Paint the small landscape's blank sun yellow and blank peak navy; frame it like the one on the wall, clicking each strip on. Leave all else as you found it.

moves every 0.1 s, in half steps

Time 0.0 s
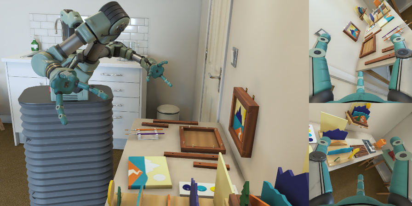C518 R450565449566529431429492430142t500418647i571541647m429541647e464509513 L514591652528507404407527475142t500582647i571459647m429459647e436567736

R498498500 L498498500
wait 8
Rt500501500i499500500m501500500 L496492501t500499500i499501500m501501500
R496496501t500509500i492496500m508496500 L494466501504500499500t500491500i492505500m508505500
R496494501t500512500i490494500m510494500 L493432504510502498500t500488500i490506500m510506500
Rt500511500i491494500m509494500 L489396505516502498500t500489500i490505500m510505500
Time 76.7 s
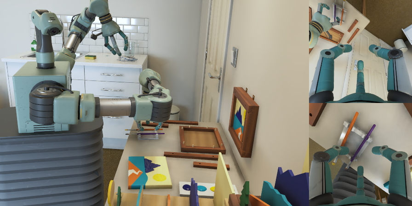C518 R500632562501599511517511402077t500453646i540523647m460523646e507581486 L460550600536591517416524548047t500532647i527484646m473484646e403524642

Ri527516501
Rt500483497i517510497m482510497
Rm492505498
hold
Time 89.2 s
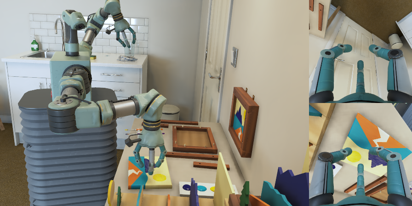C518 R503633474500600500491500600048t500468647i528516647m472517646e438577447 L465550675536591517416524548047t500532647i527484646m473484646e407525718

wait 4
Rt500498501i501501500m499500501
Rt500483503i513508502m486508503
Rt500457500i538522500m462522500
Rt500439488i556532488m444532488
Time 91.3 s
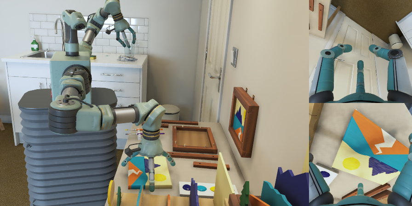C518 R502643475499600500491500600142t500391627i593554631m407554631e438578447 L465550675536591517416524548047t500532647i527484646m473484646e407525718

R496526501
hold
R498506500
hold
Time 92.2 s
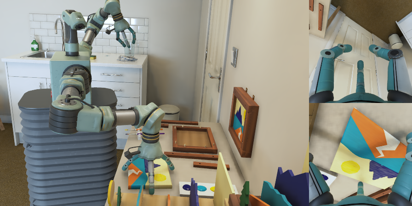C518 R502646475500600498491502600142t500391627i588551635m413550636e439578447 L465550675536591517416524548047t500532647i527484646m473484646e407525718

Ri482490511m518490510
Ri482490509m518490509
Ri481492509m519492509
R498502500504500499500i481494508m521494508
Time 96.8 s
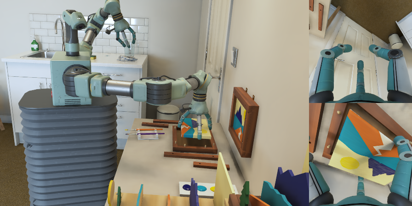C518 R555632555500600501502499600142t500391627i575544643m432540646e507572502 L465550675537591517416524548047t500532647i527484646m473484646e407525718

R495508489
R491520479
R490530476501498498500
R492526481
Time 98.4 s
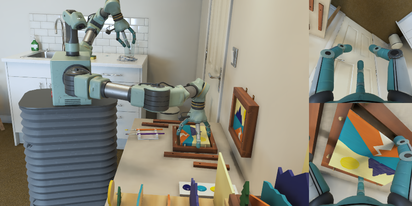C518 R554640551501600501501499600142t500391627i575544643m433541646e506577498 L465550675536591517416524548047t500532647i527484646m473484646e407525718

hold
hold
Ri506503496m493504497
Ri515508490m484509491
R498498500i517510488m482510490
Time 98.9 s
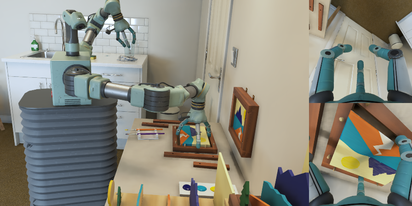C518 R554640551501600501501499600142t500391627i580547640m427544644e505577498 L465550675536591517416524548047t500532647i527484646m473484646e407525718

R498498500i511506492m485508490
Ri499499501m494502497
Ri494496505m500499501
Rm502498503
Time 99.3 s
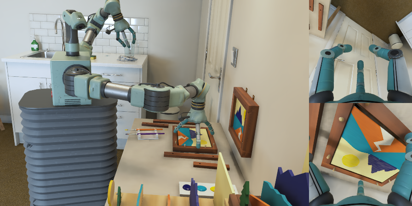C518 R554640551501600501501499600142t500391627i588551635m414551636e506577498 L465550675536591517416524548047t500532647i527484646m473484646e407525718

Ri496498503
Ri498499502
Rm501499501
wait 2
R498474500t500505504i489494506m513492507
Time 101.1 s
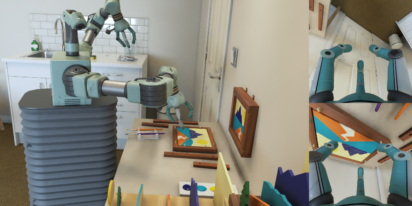C518 R537625570535593513503485599090t500436647i543525647m460523646e503570493 L465550675536591517416524548047t500532647i527484646m473484646e407525718

R437504572504504493500t500511500i490494500m510494500
R437506572501504504500t500511500i490494500m509494500
R437510572498504511500t500511500i491495500m504497500
R439512572494504520500t500511500i495497500m504498500
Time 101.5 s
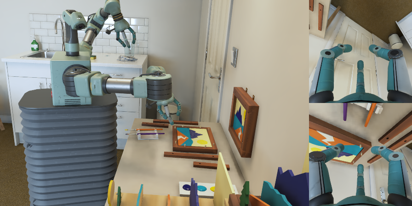C518 R526627583536592514505483598064t500450647i531518647m470517646e508567505 L465550675536591517416524548047t500532647i527484646m473484646e407525718

R442514569491504525500t500512500i497498500m502499500
R447516564490504529500t500512500
R452514558491504531500t500503499i496497499m504498499
R455514554491502531500t500511497i484491494m516491494
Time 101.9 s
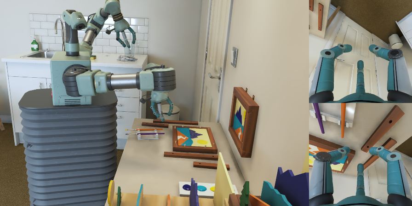C518 R516630595521597508510490599051t500463647i528516647m473516646e512564521 L465550676536591517416524548047t500532647i527484646m473484646e407525718

R458514549489502531500t500503499i497499499m502499499
R463514544490502529500t500512497i489494496m510494496
R470512538492502527500t500500502i509505503m491505503
R481506523
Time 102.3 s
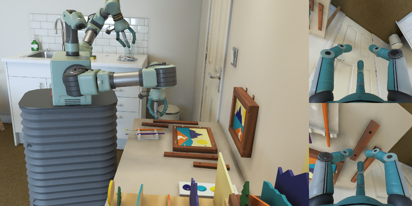C518 R509633603504600501513499599031t500472645i519511644m481511643e514564533 L465550676536591517416524548047t500532647i527484646m473484646e407525718

R490500511498500509500i509505503
R496498499
hold
hold
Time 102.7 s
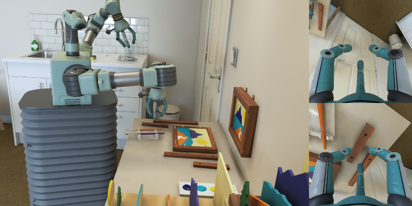C518 R508633604500600500513500599047t500468647i527516647m473516646e514564535 L465550676536591517416524548047t500532647i527484646m473484646e407525718

hold
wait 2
R501498496
hold
hold
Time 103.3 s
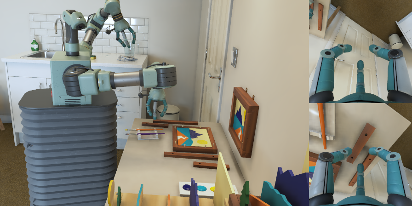C518 R508633604500600500513500599047t500468647i527516647m472516646e514564535 L465550676536591517416524548047t500532647i527484646m473484646e407525718

hold
R496518499
R496540501500500498500
R494554501
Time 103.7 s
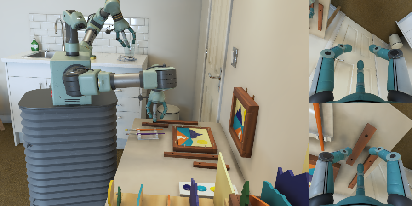C518 R508636604500600500513500599047t500468647i527516647m472516646e514567535 L465550676537591517416524548047t500532647i527484646m473484646e407525718

R496550501
R498538499
R497526497
R499514496
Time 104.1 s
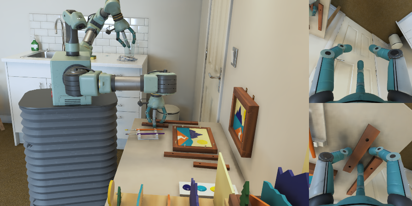C518 R507644605500600500512500599047t500468647i527516647m472516646e514572536 L465550676536591517416524548047t500532647i527484646m473484646e407525718

hold
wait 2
Rt500499499
Rt500505499i497498500m503498500
Rt500505500i496498500m504498500
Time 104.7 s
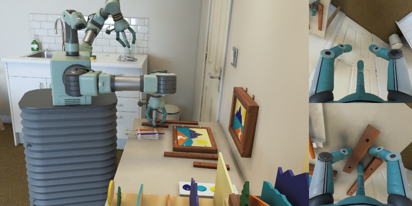C518 R507645605500600500513500599047t500469646i527515646m473516646e514573536 L465550676536591517416524548047t500532647i527484646m473484646e407525718

Rm504498500
Rt500504500i496498500m504498500
Rt500505500i496498500m504498500
Rt500501500i496498500m504497500
Rt500499500i501500500m504497500
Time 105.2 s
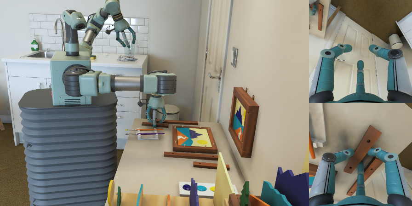C518 R508644605500600500513500599036t500474647i523514647m478513647e514573536 L465550676537591517416524548047t500532647i527484646m473484646e407525718

Ri501500500m504497500
Rt500503499i498499499m501498499
Rt500508498i493496498m504497498
R498498499i492495497m505496497
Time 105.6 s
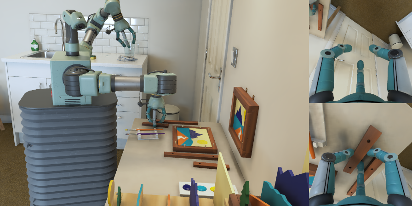C518 R508645604501600500513500599033t500474647i521513646m480513646e514573536 L465550676536591517416524548047t500532647i527484646m473484646e407525718

R498484499
R498464499i497496499
R501434498501498498500i498496499
R504416493503498495500
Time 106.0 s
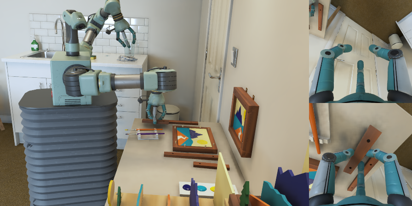C518 R508638604501600500512500599031t500474647i519513646m481513645e514569536 L465550676536592517416524548047t500532647i527484646m473484646e407525718

R525424482509498486500i496496498m504496498
R546446469515498474500
R568470456519496465500e494514419
R583482450520496463500
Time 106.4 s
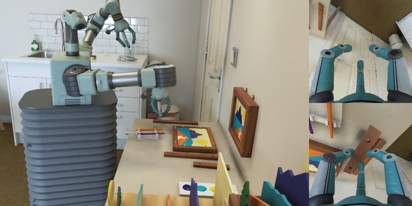C518 R517629600516598509509490599031t500474647i519512645m482513645e513563527 L465550676537591517416525548047t500532647i527484646m473484646e407525718

R596490443516496470500
R603494441510496481500
R609502438502494500500
R611506439493494514500
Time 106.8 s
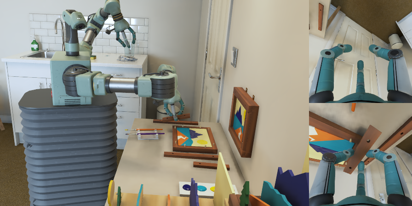C518 R533628591526596515506483598030t500474647i518512645m482513645e511569513 L465550675536591517416524548047t500532647i527484646m473484646e407525718

R604512445488494527500
R592512454485496532500
R570512465485496532500
R549508474487496525500
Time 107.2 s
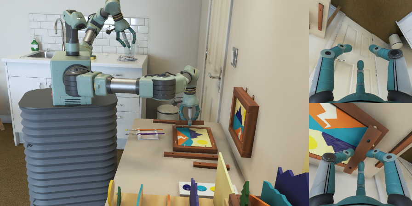C518 R551631582505600506505494600030t500474647i518512645m482512645e512571516 L465550675536591517416524548047t500532647i527484646m473484646e407525718

R527504485491498514500
hold
hold
Ri498496499m502495499
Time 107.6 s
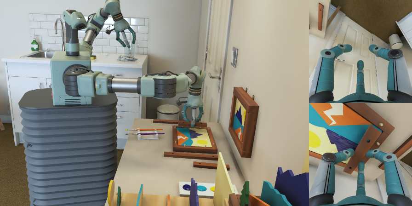C518 R553632581501600503504497600030t500474647i518512645m482512645e513571520 L465550675536591517416524548047t500532647i527484646m473484646e407525718

hold
hold
Ri497496499m504496499
R498496499
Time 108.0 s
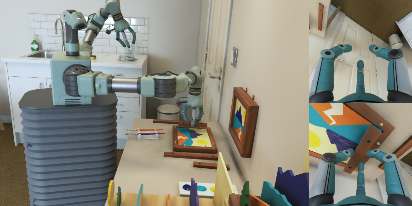C518 R553632581501600503504497600030t500474647i518512646m482512646e513571520 L465550676536591517416524548047t500532647i527484646m473484646e407525718

hold
R498496499
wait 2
R499502521498500500500
R501508541496500501500
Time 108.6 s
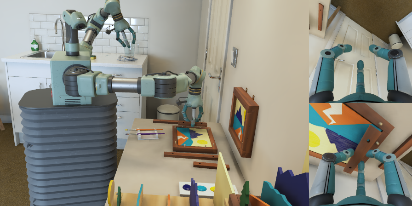C518 R553632582501600503504497600030t500474647i518512646m482512646e513571521 L465550675536591517416524548047t500532647i527484646m473484646e407525718

R501514557494500501500
R502516553494500499500
R500518535
R499518515
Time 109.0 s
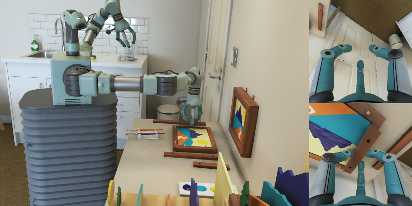C518 R554635591501600499504501600030t500474647i518512646m482512646e514572532 L465550676536592517416524548047t500532647i527484646m473484646e407525718

R498518500
R497518497
hold
R498506499
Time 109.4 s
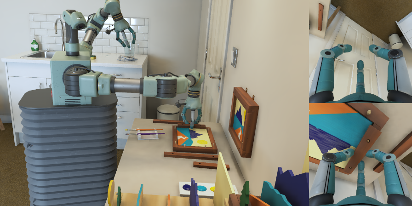C518 R554639591501600499504501600030t500474647i518512646m483512646e514575532 L465550675536591517416524548047t500532647i527484646m473484646e407525718

hold
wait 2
Rt500503499i499498499m501498499
Rt500499500i500500501m500499500
Rt500498500i501501500m499501500
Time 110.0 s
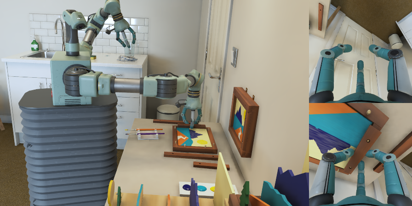C518 R554639591501600499504500600031t500473647i518513646m482512646e514575532 L465550676536591517416524548047t500532647i527484646m473484646e407525718

Rt500497500i503501500m497501500
Rt500497500i504502500m496502500
Rt500495499i507503500m493503500
Rt500497499i506502500m493503500
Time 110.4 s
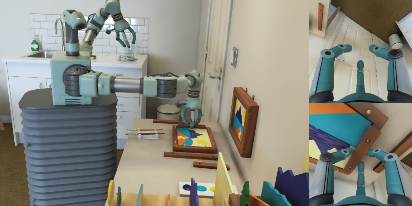C518 R554639591501600499504500600037t500470647i521514646m479514646e514575532 L465550676536591517416524548047t500532647i527484646m473484646e407525718

Ri505501501
hold
Ri502501500m498500500
R500488498m499500501
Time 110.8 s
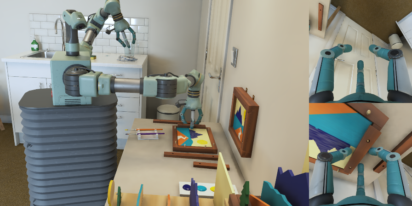C518 R554639591501600499504500600047t500468646i527516646m473516646e514575532 L465550676536591517416524548047t500532647i527484646m473484646e407525718

R500472498i501500500
R498466490
R496476474
R496496464500500502500
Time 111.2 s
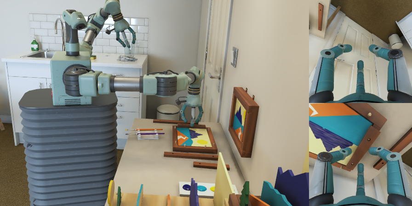C518 R554635589501600500504500600048t500468646i528516647m473516647e514572531 L465550676536591517416524548047t500532647i527484646m473484646e407525718

R497510468
R497518480
R498522490
R499528494
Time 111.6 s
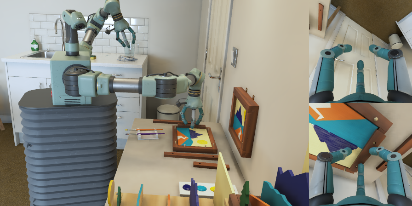C518 R554636586501600501504499600048t500468646i528516646m473517646e514573527 L464550676537591517416525548047t500532647i527484646m473484646e407525718

R499536494m499499500
R499538494
R498538492
hold
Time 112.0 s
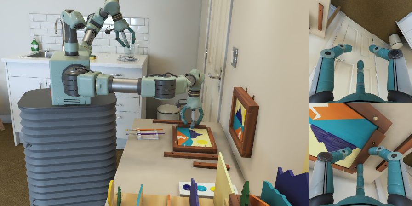C518 R553637587501600502504498600048t500468646i528515645m472515645e514575527 L464550676537591517416525548047t500532647i527484646m473484646e408525718

Ri500502503m500500502
hold
Rm500501503
R498524490i500503504
R498504490
R497480495496500499500i500503504m500501503
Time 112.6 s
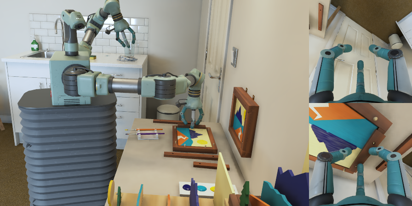C518 R553636586500600502504498600048t500468646i527516646m472516646e514574527 L464550676537591517416525548047t500532647i527484646m473484646e408525718

R493452504499500494500
R481442525505500485500
R462452550512500473500i500499499m500499499
R446480576516500470500i500498497
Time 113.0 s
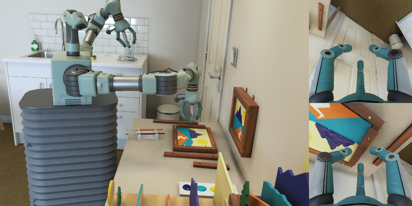C518 R552629590508600504504496600049t500468646i528518649m472516648e513569525 L465550675536592517416524548047t500532647i527484646m473484646e407525718

R438498596513500476500
R439510609505502495500m500500499
R443518608493502516500
R452520593488502527500
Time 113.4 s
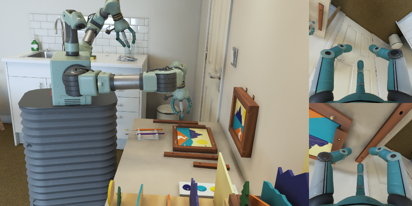C518 R541630607514599508505492600048t500468646i528516646m472516647e514569535 L465550675536591517416524548047t500532647i527484646m473484646e407525718

R461516571486500530500
R473510543490500521500
R486504520494500512500
hold
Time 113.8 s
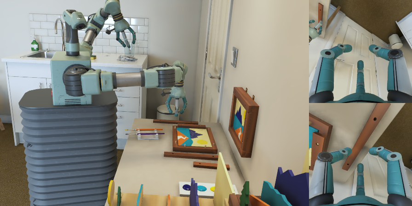C518 R536633617500600500505500600048t500468646i528516646m472516647e513569550 L465550676536592517416524548047t500532647i527484646m473484646e407525718

hold
hold
hold
hold
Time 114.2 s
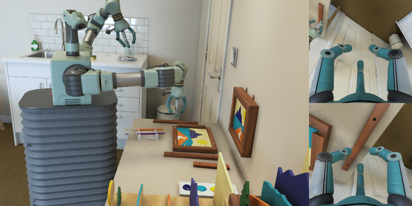C518 R536633618500600500505500600048t500468646i528516646m472516647e513569550 L465550676536591517416524548047t500532647i527484646m473484646e407525718

hold
R499498494
hold
hold
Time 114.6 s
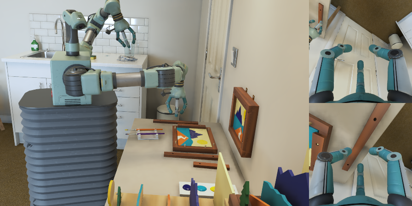C518 R536633617500600500505500600048t500468646i528516646m472516647e513569550 L465550676536591517416524548047t500532647i527484646m473484646e407525718

hold
hold
R498518499
R496540499500498500500
R496554499
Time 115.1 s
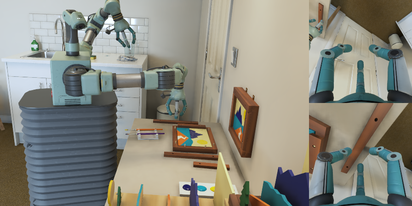C518 R535637617500600500505500600048t500468646i528516646m472516647e513571550 L465550676537591517416524548047t500532647i527484646m473484646e407525718

R498550500
R498538499
R498528499
hold
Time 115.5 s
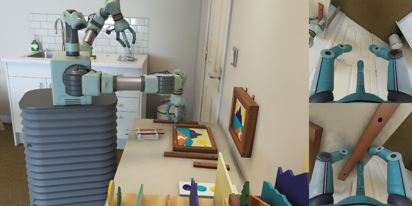C518 R535644618500600500505500600048t500468646i528516646m472516647e514576551 L465550676536591517416524548047t500532647i527484646m473484646e407525718

hold
hold
Rt500503500i497499500m503498500
Rt500504500i496498500m504498500
Rt500504500
